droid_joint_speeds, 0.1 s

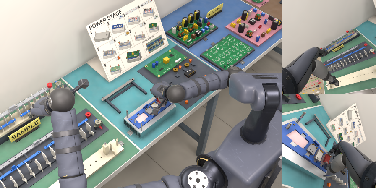R joints 64 24 -74 111 22 -106 61, 536 -86 74, 10 -32 -94, 99 5 9, 18, tips 15 24 124, 15 69 125, 6 45 62, -10 43 56, -22 42 51. L joints 98 67 -59 93 74 -97 30, 540 421 353, 0 0 -100, -99 -17 0, 96, tips 15 12 123, 21 -106 124, 4 -106 125, -13 -107 122, -28 -104 102. Torso joints 628. Base. Camera -208 688 1333, 49 -44 -75, -65 -76 1

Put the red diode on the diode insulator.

[-0.03, -0.01, -0.09, -0.02, -0.12, 0.01, 0.02, 0.98, 0.000, 0.000, 0.000, 0.000, 0.000, 0.000, 0.000, 0.000, 0.000, 0.000, 0.000, 0.000, 0.000, 0.000, 0.000, 0.00, 0.00, 0.00, 0.00, 0.00, 0.00, 0.00, 0.00, 0.000, 0.000, 0.000, 0.000, 0.000, 0.000, 0.000, 0.000, 0.000, 0.000, 0.000, 0.000, 0.000, 0.000, 0.000, 0.000, 0.000, 0.000, 0.00]
